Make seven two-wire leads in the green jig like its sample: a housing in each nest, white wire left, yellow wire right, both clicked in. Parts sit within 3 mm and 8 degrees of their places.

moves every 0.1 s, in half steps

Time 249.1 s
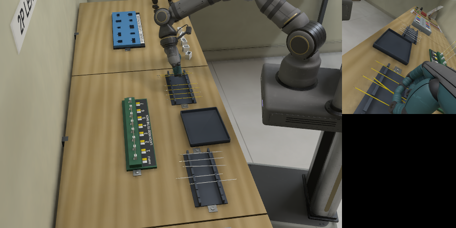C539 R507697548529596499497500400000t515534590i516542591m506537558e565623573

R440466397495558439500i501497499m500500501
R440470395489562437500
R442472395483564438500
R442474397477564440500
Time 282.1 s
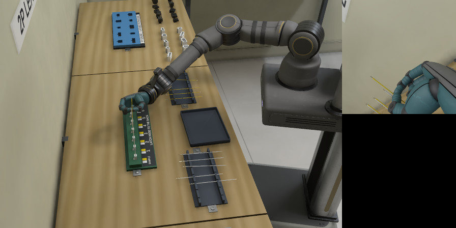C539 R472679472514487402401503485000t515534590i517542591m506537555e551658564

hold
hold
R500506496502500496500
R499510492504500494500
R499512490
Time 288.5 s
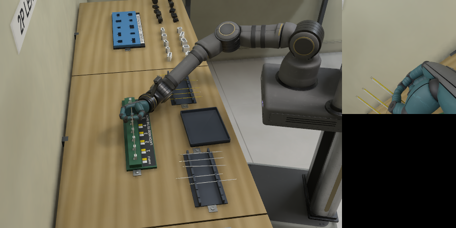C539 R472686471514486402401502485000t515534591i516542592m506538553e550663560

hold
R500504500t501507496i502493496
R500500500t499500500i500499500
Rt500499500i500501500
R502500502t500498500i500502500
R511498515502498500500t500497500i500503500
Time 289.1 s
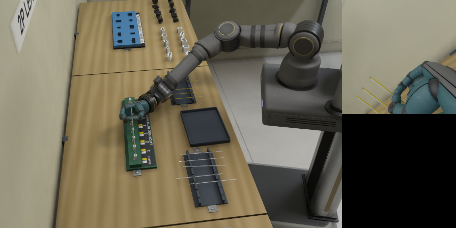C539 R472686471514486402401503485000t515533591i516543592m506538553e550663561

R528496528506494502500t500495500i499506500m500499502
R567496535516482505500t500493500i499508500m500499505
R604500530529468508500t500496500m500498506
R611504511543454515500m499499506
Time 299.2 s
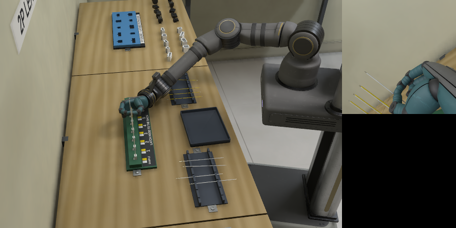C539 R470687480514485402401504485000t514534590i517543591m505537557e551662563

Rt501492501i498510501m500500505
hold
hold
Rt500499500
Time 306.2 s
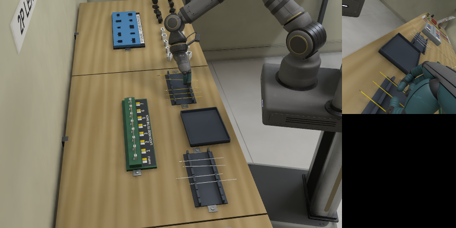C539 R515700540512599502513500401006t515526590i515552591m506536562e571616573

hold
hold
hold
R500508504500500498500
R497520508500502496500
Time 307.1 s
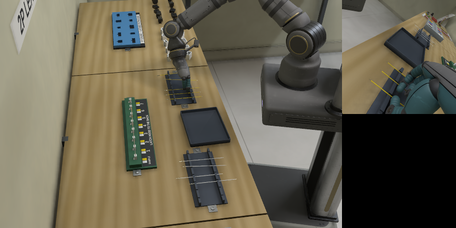C539 R515707542515599501512500401001t515529590i515549592m506536562e568620574

Ri501495500
Rt500502500i501495500
Rt500502501i501495500
hold
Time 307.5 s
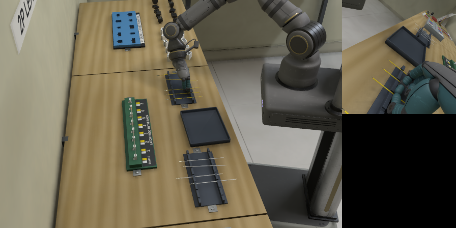C539 R515708543514599501512500401000t515532590i516544591m506536562e568621575

Rt500503501
Rt500504500
Rt500504500
Rt500501499i500497499m500500499
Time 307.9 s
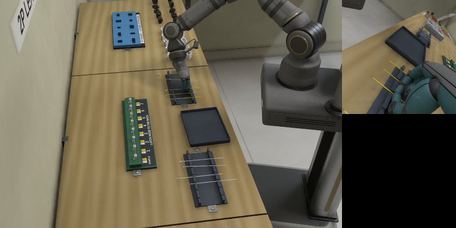C539 R515708543514599501512500401000t515534591i516544592m506536562e568621575

Rt500503497i500495497m500500497
R502500500i501495497
R500490500m500500497
R500476500t501504498m500500497
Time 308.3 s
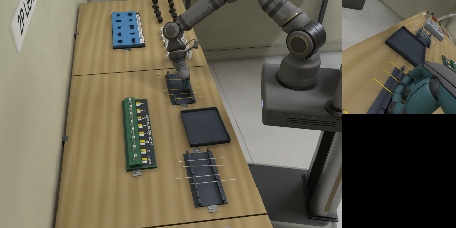C539 R515708542515599502512500401000t515534590i517543591m506537559e568621575

R494454494500504496500
R487440485501512488500t500503499i500497499m500500497
R470440468502526472500t500502499i500498499
R456448450501540458500
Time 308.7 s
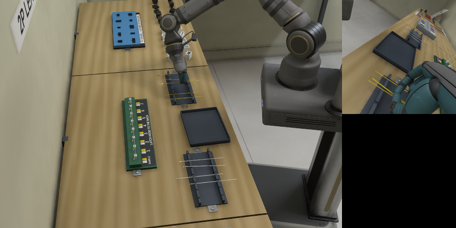C539 R512698539524597500502500400000t515533590i516543592m506537556e568618572

R441460435498552448500m500500501
R435466429495558441500
R433470428489562441500
R435472429483562440500i500497498
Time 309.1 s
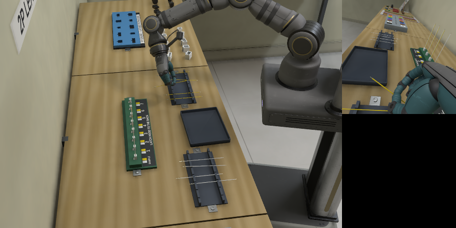C539 R502692527553583484469501405000t515533590i516543592m506537557e558628565

R435474429477564442500t500503498m500500499
R437474429472564444500t500504498i500496498
R437474431466564447500m500501498
R439474431462564449500
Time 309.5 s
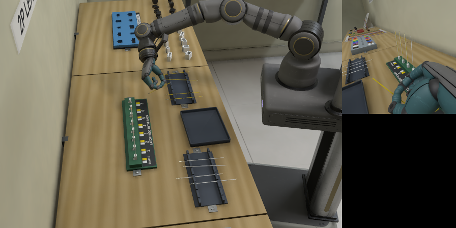C539 R493687515564562454440502420000t515533590i516542592m506537556e552639561

R441474431455564454500i501496497m500500498
R443476431453566458500m500500498
R443476431449566462500
R444478427447566466500
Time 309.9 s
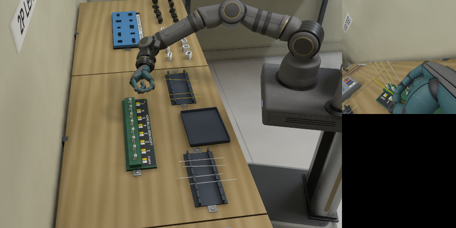C539 R481681500549524416413503450000t515533590i516542592m506537553e552643564

R447486415446564472500
R451492406448560478500
R463498417459548485500
R473500440471536490500
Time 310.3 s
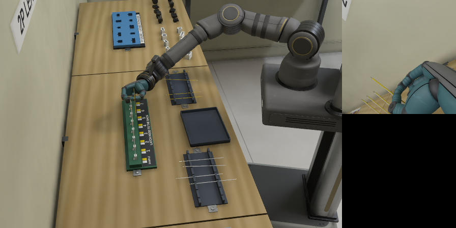C539 R473679486523495403403504476000t515533590i516542592m506537553e552649566

R486500469
R495500486492510497500t501504498i501496498
Rt500502499i500498499m500500501
R500498500m500500502
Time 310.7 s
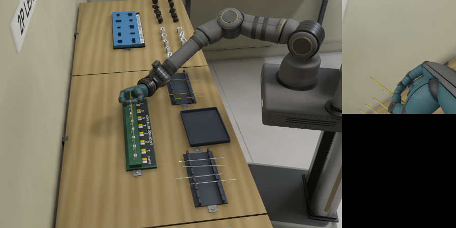C539 R470679482514488402401505485000t515533590i516542592m506537553e552653566

Rt500502499m500500503
hold
hold
R500502498498500502500
R500506496494500504500
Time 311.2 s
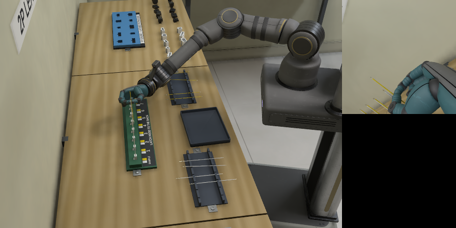C539 R470679482514487402401505485000t515533590i516542592m506537556e552653566

R499508492490500503500
R498508494490500503500
R498508496
R500508498
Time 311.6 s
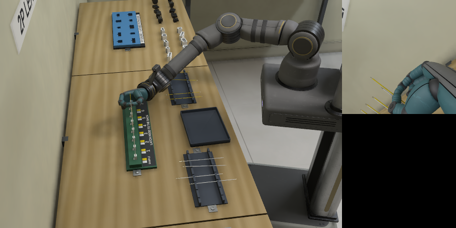C539 R470680481514482403401502485000t515533590i516542592m506537556e551657565

R500508498498500500500
R500508500
R500508500
R500508502
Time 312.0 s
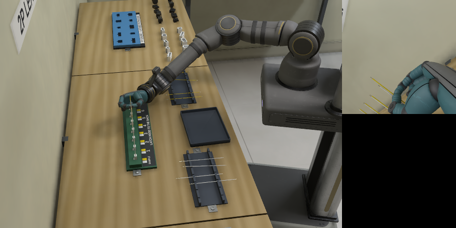C539 R470681481514482403401502485000t515533590i516542592m506537556e551659564

hold
hold
hold
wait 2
R502504500t501504498i501496497
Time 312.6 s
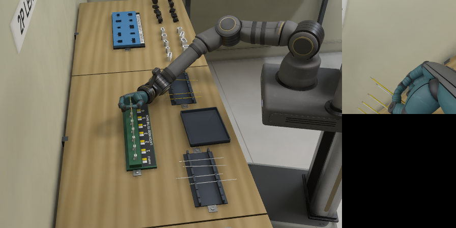C539 R470682481514482403401502485000t515533590i516542592m506537556e551659564

R502510500t501506497i501494496m500500499
R500516500m500500498
R500520502
R500520502t501507496m500500498
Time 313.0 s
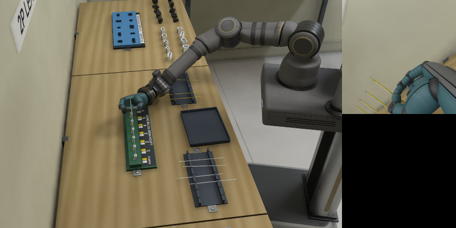C539 R470684481515481403401502485000t515533590i517542592m506537554e551661563

R500518502t501509495i501492494
Rt500510495i501491494
Rt501511494i502490493
Rt501512492i502488491
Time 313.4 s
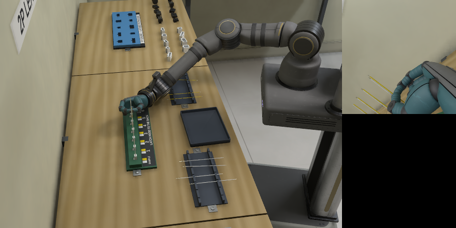C539 R470686481514481403401502485000t516534591i516542592m506537553e551662562

Rt501513491i503487490
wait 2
R500502500t500507496i501493496
R500500500t501500500i500499500
Rt500499500i500501500
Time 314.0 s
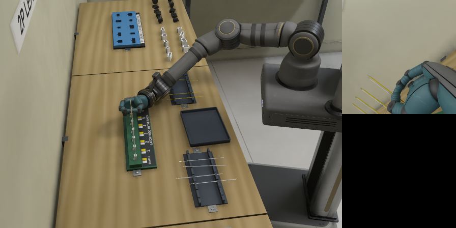C539 R470687481514482403401502485000t516533591i517542592m506537553e551662562

Rt500498500i499502500
Rt499497500i499503500
Rt499493500i498508500m500499503
R502490500506500500500i499508500m500500505
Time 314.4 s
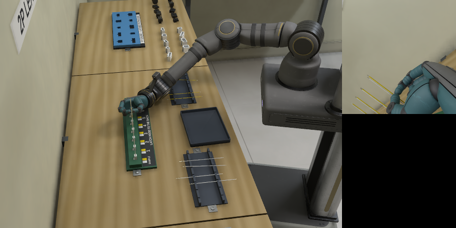C539 R470687481514482403401502485000t516530591i516546592m506537554e551662562

R502486502510500501500t499504500i500496500m499500509
R502486502i500495500
Ri501494500
Rt500505499i501496499m500500501
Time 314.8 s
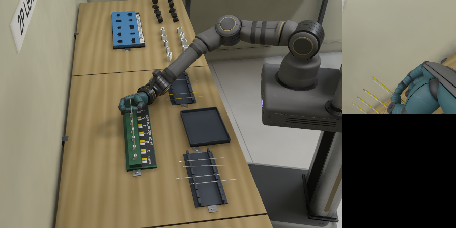C539 R470685481514486402401503485000t515533591i516545592m505537562e551659564

hold
Rt500501498i500497498
Rt501503497i501495497m500500497
hold
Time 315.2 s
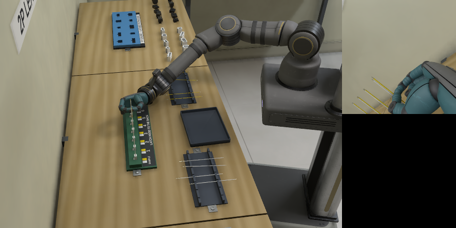C539 R470685481514486402401503485000t515534590i516543592m505537561e551659564

Rt501505498m500500497
Rt500505498m500500497
hold
Rm500500497
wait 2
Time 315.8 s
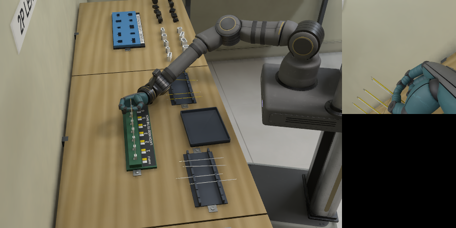C539 R470685481514486402401503485000t515534591i517543592m505537556e551659564

R500502500t501508495i501493495m500500498
R500506500t501512492i501489492m500501498
R500510500t502513491i503488491
R500512502t502514491m500501499
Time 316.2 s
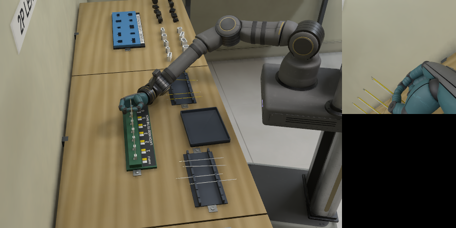C539 R470685481514486402401503485000t515534590i516542592m505538554e551659563

R500512502m500500499
hold
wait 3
R500504502t501507496i502493496
R500500502t499500500i500499500
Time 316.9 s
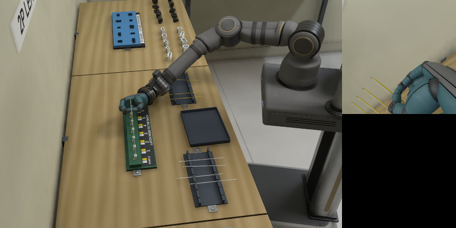C539 R470686481515486402401502485000t515534590i516542592m505538553e551660563

Rt500499500i500501500
R502500502t500498500i500502500
R511498513502498500500t500497500i499503500
R528496524506494500500t500495500i499506500m500500502
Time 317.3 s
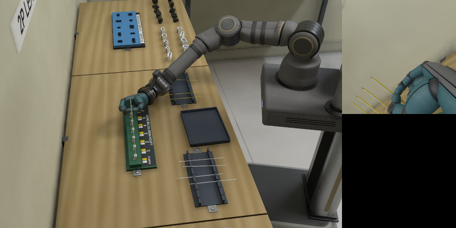C539 R471686481515486402401503485000t515532591i516544592m505538553e551659564

R568496529516482503500t500494500i499508500m500499504
R607500521529468508500t500496500m500499503
R615506495545452516500m500499506
R603510470554442522500m500500505
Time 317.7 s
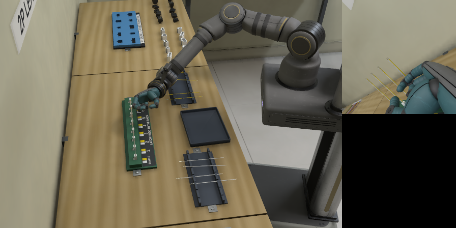C539 R485686484529501404404502471005t515527591i515552592m505536557e555649571

R580512450558434529500m500500505
R569512441557432535500m500500502
R563512437555432542500m500500502
R563512437550432546500
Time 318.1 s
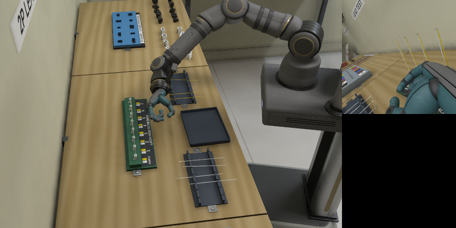C539 R499690475558539429422501437005t515526591i515552592m505536562e552636558

R563512437546432552500
R565512437540432555500
R567512435533434559500
R569514437527434560500
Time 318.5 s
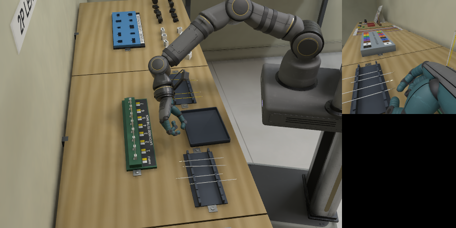C539 R510694466561572468453501412005t515527591i515552592m505536563e552630544

R569514437521434564500
R571516439517434566500
R571516443509436565500
R568516447503440562500
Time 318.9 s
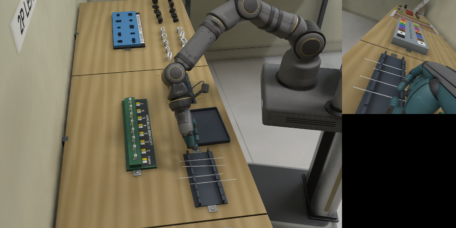C539 R521698456536593497490500401005t515527591i515552592m505536563e556623534

R555512460498452550500
R538508473497466536500
R521504486499482518500
hold
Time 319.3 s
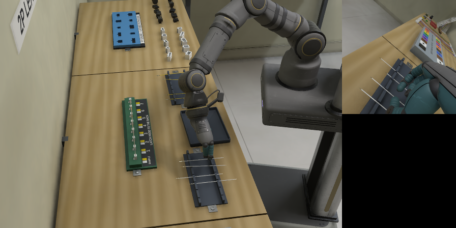C539 R528700450512599502514500401005t515527591i515552592m505536563e559620531

R502500500500498502500
hold
hold
R500498502
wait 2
R500508506500502498500
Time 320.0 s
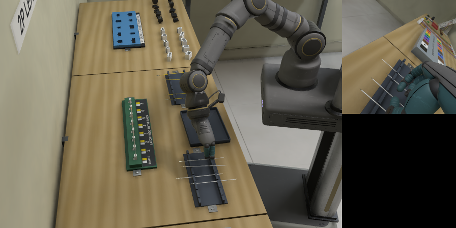C539 R528700450511599502515500401005t515527591i515552592m505536563e559619531

R497520510500504496500
R497536514500506496500
R497546516500506496500t500502500i501497500
R497540514500506496500t500505500i501495500
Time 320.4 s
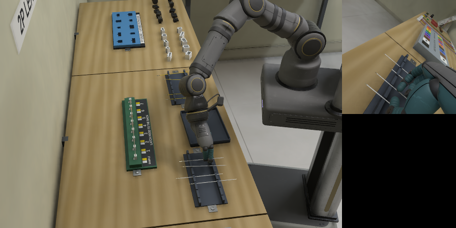C539 R528704451513599502512500401005t515527591i515552592m505536563e557622531

R497526508i501495500
R500512504i500495500
Rt500503500i500495500
Rt500503500i500495500
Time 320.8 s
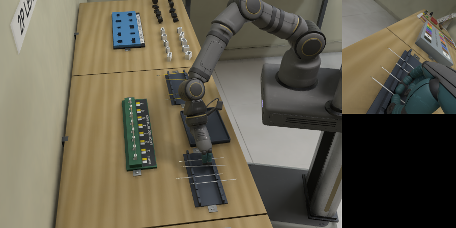C539 R528709452514599502510500401000t515532591i516546592m505536563e556624531

R500498502t500504500
Rt500504500
Rt500501499i501498498m500500499
Rt500502497i501495496m500500498
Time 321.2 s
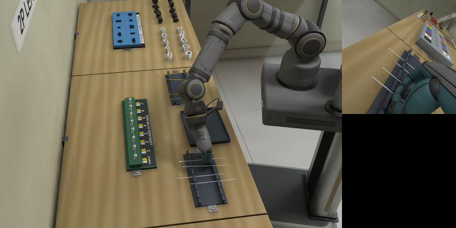C539 R528708452514599502510500401000t515534591i516543592m505536562e556623531

Ri501496497m500500497
Rt501503498i501496498m500500497
R500496502m500500497
R500488502m500500497
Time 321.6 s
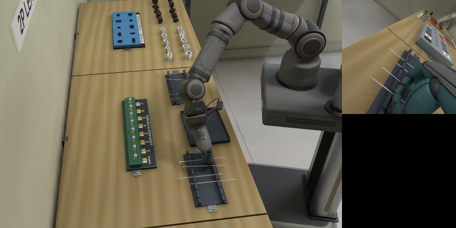C539 R528708452514599502510500401000t515533590i517542591m505536559e556623531

R498474502t500504498
R493454507500504494500t500505498i500496498m500500498
R485438515501512488500
R467438532500528472500m500500497
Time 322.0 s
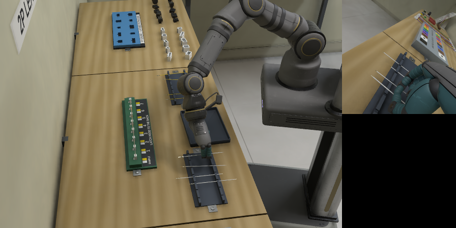C539 R527702453517599502508500400000t515534590i516542592m505536556e558621532

R452448546499540458500
R437460561496552446500
R430466567491558439500m500501499
R428470573487562439500t501504498i501497498
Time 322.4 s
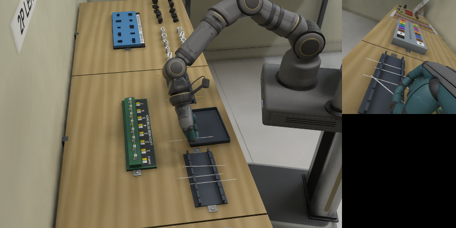C539 R519694461543590492480500402000t515534590i516542592m505537554e556622538

R430472575481562438500
R432472575475562440500
R432474575468562443500m500500501
R432474575464562447500
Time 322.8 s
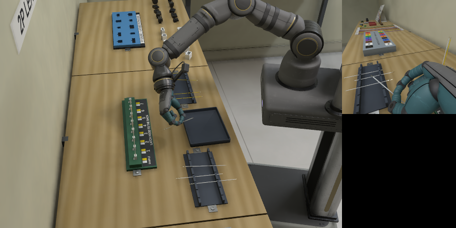C539 R507689473563567461446501416000t515534590i517542592m505537554e554628549

R436474577460562451500
R438474575455562454500
R438476575451564458500
R436478571447564462500
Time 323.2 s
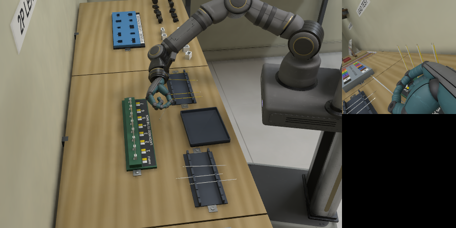C539 R496683484556535425419502441000t515534590i517542592m505537554e555633563

R433480565444564467500
R422482552446560474500
R413488535449556480500
R413494511459542487500
